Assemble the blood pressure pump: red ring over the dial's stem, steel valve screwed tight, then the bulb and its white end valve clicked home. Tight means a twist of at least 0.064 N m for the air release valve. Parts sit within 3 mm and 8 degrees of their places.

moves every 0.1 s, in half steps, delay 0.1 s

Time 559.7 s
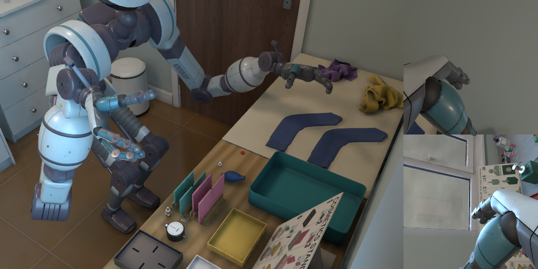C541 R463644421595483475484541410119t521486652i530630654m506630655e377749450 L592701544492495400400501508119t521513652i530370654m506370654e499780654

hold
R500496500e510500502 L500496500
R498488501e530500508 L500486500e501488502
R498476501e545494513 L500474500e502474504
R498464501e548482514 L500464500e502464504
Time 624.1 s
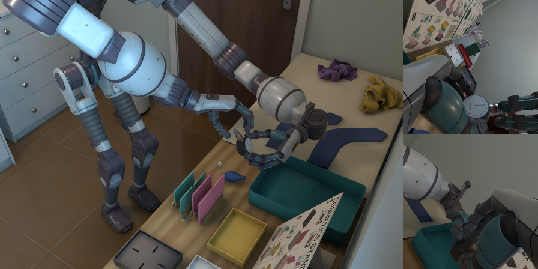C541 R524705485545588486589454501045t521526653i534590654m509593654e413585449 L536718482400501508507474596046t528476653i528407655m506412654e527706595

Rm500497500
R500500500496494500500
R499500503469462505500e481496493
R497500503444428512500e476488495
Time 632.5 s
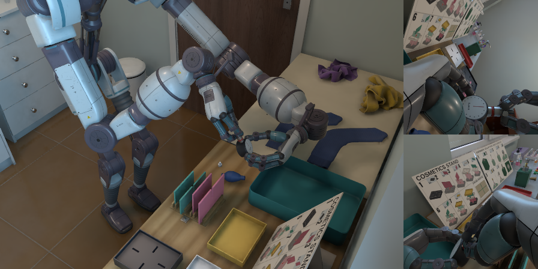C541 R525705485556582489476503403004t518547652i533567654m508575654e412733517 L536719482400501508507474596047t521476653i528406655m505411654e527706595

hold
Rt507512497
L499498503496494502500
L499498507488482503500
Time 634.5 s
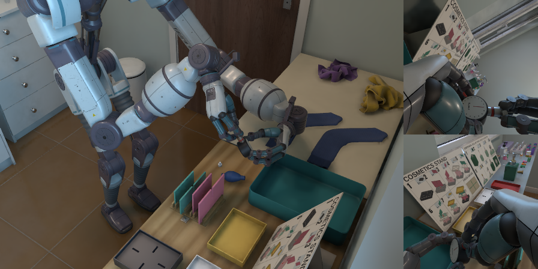C541 R525705485555583487469505405003t515548652i534567654m509576654e415732518 L537719483404493473473494596047t521476653i528406655m505411654e513723613

Rt500499500i500501500m500501500
hold
Rt502499500i500502500m500502500
Rt502499500i500502500m500502500
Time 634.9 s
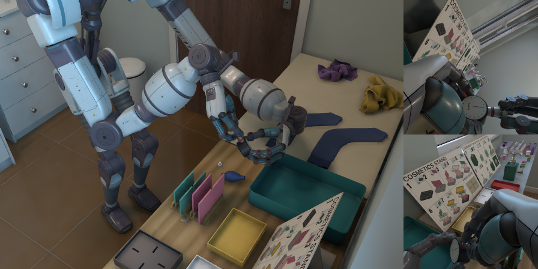C541 R525705485555583486469505405006t513546652i534568654m509576654e415732518 L536719483404493473473495596047t520476653i529407655m505410654e513723614

Rt503496500i500505500m500505500
Rt506489500i500513500m500508500
Rt509485501i500518500m500510500
Rt509481500i499516500m500511500
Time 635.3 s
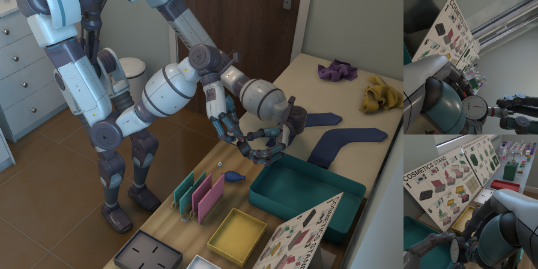C541 R525705485555583486469505405017t515541652i534574654m509582654e415732518 L536718483404493473473495596047t520476653i529407655m505411654e513723614

Rt504487500i499511500m500511500
Rt500491500i500508500m500511500
Ri500505501m500507500
Rt499498501m500502500
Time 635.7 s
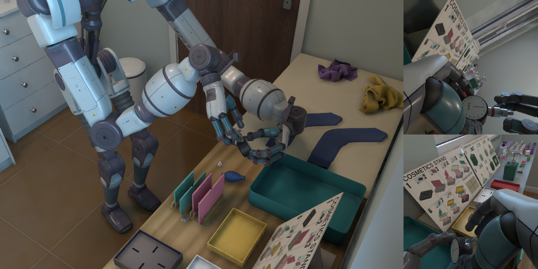C541 R525705485555583486469505405051t523522652i534592654m509596654e415732518 L536718483404493473473495596047t520476653i529407655m505411654e512724614

Rm500499500
Rm500497500
Rm500497500
hold
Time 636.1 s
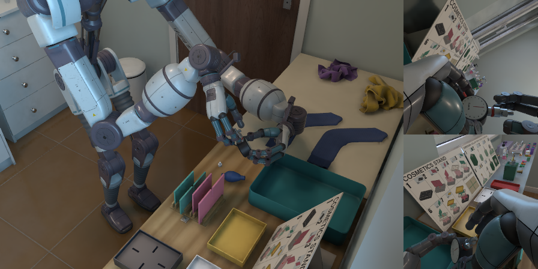C541 R525705485555583486469505405055t522520653i534595655m509597654e415732518 L536718483404493473473495596047t520476653i529407655m505411654e512724614

R492488501
R478466505e506494489
R465456509e503494488
R455468516500502500500e493504503
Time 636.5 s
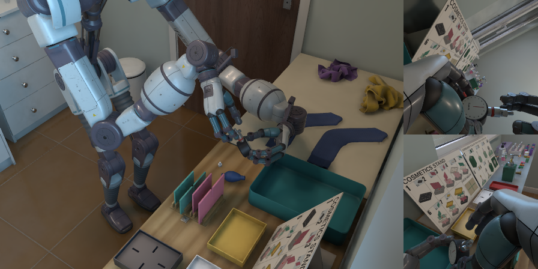C541 R523701486555582486469505405054t522520653i534595655m509595654e415732517 L536718483404493473473495596047t520476653i529407655m505411654e512724614

R456498520e478516523 L502502504503500492500
R466532522498504501500 L506508513507498477500t504463489i501528493
R477556521496504500500 L511510519510494465500
R485568520496504500500 L514514522511492460500
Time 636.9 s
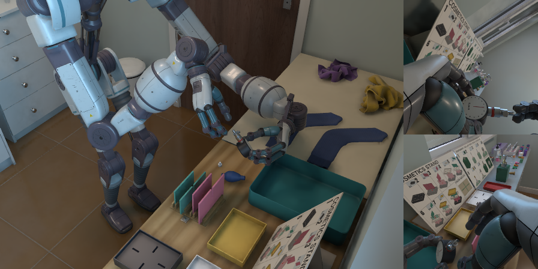C541 R514702489555582484467504406054t522520653i534595655m509595654e411734520 L537720484404504472471495596047t520476653i530407655m505410654e514722616

R488570517497504499500e447524524 L512512521510494458500
R487570515497504499500e448520521 L512512521512494457500
R487570515497504499500e448518521 L511514519512494457500
R490568518497504499500e453518521 L511514519512494459500
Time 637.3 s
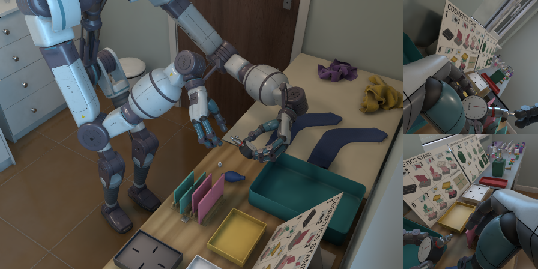C541 R512717493555581481464502407054t522520653i534595655m509595654e399739526 L540724489412534468465497594047t520476653i531407655m506410654e520719626

R490568516497504499500e454516521 L511512519512494459500t505463489i499527493
R487570515497504499500e454514521 L509514520512494459500
R488570517497504499500e454512521 L507514521511494460500
R490568516497504499500e459510521 L506514519511494460500
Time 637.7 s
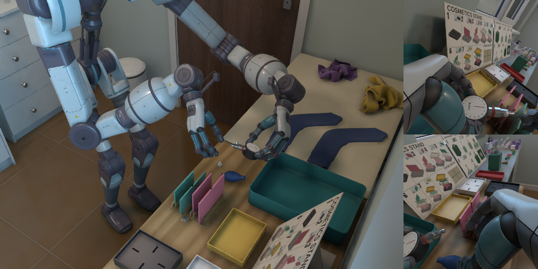C541 R509732496555581478462501408054t522520653i534595655m509595654e390743530 L542729493427561469460499592047t521476653i531407655m506410654e525714635

R491556513e466508517 L507510515509496465500
R494530507499502498500e480504509
L501502502
L500500500500500500500
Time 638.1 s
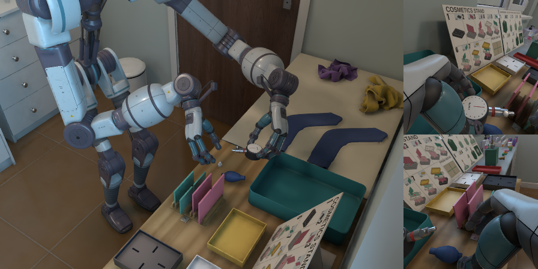C541 R508741498555580476460500408054t522520653i534595655m509595654e383744533 L544731495441575471458503591047t521476653i531407655m506411654e527711641

hold
Lt506462489
hold
L500500500
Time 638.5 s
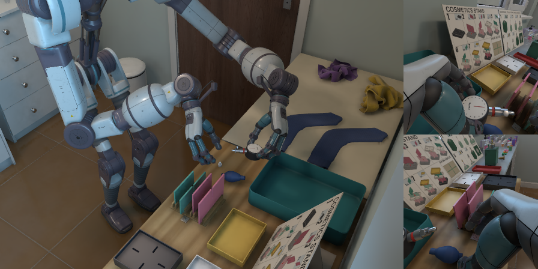C541 R508741498555580476460500408054t522520653i534595655m509595654e383744533 L544732495441575471458503591047t522476653i531407655m506411654e527711641

R499500498
R498500496
R499500498
hold
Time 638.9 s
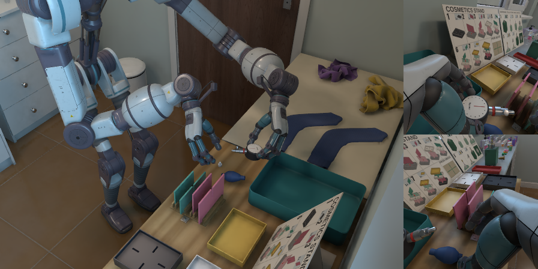C541 R507741498555580476460500408054t522520653i534595655m509595654e383744533 L544732495441575471458503591047t522476653i531407655m506411654e527711641

hold
R527522486500492500500
R551544472500486500500
R558556467500486500500e511494471
R550556475500488500500e510494474
